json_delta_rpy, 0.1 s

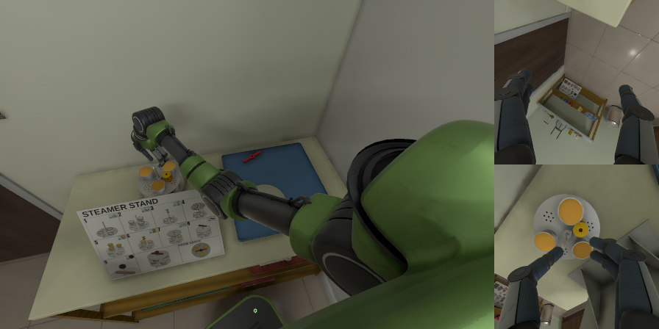R 755 -30 209, -2 -1 -100, -84 -55 2, 39, tips 0 -29 146, 12 27 147, -12 28 147. L 530 584 169, 49 30 -81, -87 19 -46, 126, tips 0 75 145, 12 -74 147, -12 -74 147. Base. Head -33 51. Camera 99 -39 869, 52 -34 -78, -54 -84 0

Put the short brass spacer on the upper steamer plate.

{"right": {"position": {"x": -0.2, "y": -0.3, "z": -12.0}, "rotation": {"roll": -0.2, "pitch": 0.0, "yaw": -0.2}, "grip": 0.36}}
